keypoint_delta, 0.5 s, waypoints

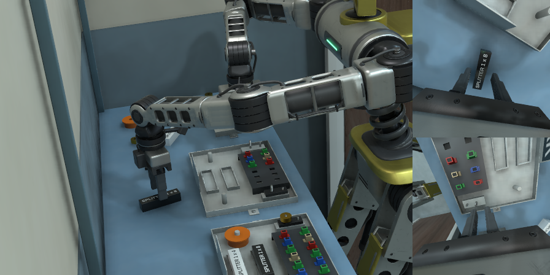R 21 819 1633, 0 100 -1, -99 -1 -16, 18. L -198 853 1411, 0 100 0, 39 0 -92, 46. Base. Camera 897, -4 46 89, 100 10 0

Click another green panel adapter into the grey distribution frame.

R480507693500501501500501501 L500500500 B500500500
